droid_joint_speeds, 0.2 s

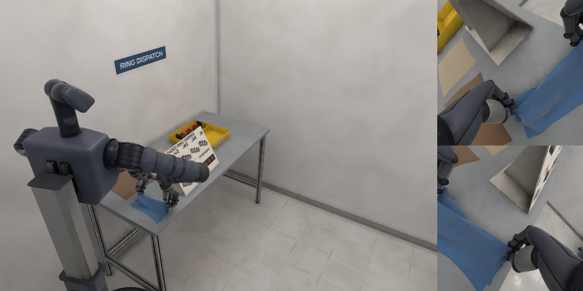R joints 47 46 -96 101 34 -62 90, 395 -199 51, -37 10 -93, 89 -25 -38, 0, tips 14 48 120, 20 58 125, 4 56 124, -12 54 122, -28 55 109. L joints 25 3 -47 73 15 -75 18, 467 1 51, -35 16 -92, -84 39 38, 0, tips 12 -46 123, 23 -52 126, 3 -46 124, -13 -47 121, -28 -49 109. Torso joints 933. Base. Camera -835 -792 1246, 84 20 -51, 23 -97 0

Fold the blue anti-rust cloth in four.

[0.04, -0.13, 0.04, -0.48, 0.39, 0.26, -0.39, 1.00, 0.000, 0.000, 0.000, 0.000, 0.000, 0.000, 0.000, 0.000, 0.000, 0.000, 0.000, 0.000, 0.000, 0.000, 0.000, 0.27, -0.25, 0.04, -0.72, 0.11, 0.20, -0.16, 1.00, 0.000, 0.000, 0.000, 0.000, 0.000, 0.000, 0.000, 0.000, 0.000, 0.000, 0.000, 0.000, 0.000, 0.000, 0.000, 0.000, 0.000, 0.000, 0.00]
